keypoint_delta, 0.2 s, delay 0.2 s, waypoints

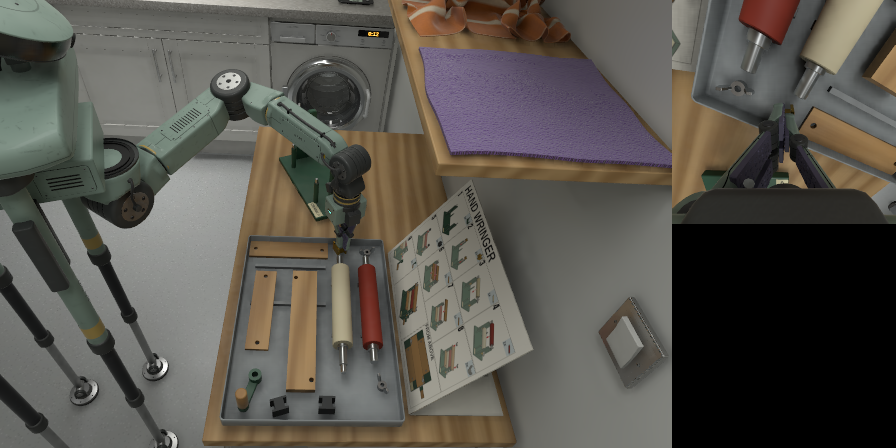R 72 843 773, 0 100 0, -89 0 -46, 0. Base. Camera 890, 5 71 70, 100 -7 0

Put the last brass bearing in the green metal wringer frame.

R499504496500500502499500502 B500499500
